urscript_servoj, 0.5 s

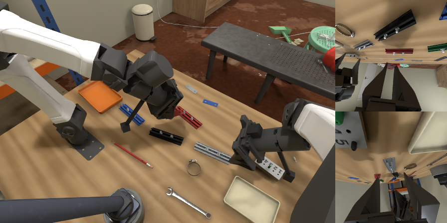R joints 12 6 118 58 44 -93, 315 -154 57, -17 70 -70, -97 -24 0, 62. L joints 52 -17 131 26 104 16, 277 70 100, 58 -34 -74, 51 86 0, 19. Camera -9 -165 583, 48 40 -78, 63 -78 -1
servoj([0.2058, 0.1084, 2.0524, 1.0154, 0.7736, -1.6167]) # right
rq_move(43) # right
servoj([0.9093, -0.2975, 2.2871, 0.4507, 1.8193, 0.2826]) # left
rq_move(190) # left

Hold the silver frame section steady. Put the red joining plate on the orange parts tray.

servoj([0.0603, 0.1054, 1.8597, 1.3469, 0.7782, -1.8318]) # right
rq_move(0) # right
servoj([0.7662, -0.5890, 2.4160, 0.7993, 2.1005, 0.7476]) # left
rq_move(206) # left
